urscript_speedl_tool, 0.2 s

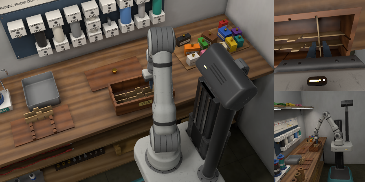R 46 1383 1137, 0 100 0, 95 0 30, 19. Base. Camera 1463, -2 78 62, 100 3 0

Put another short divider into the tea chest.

speedl(in_tool([0.002, -0.052, -0.162, 0.00, 0.00, -0.17]), a=5)
rq_move(210)
set_base([0.000, 0.000, 0.00])
